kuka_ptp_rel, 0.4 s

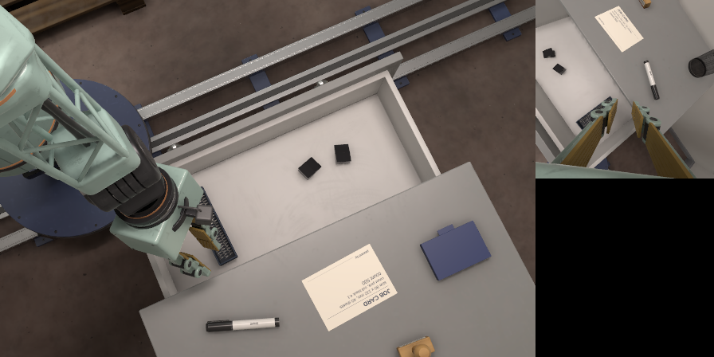R joints 57 31 143 25 -15 139, 314 -510 241, 9 -33 -94, -67 -72 19, 37. Torso joints 161. Camera 405 -617 1287, 7 17 -98, 91 -41 -1

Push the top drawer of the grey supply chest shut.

PTP_REL {A1 -11.90, A2 -0.79, A3 1.60, A4 13.49, A5 -1.53, A6 3.69}
GRIP(0.0)
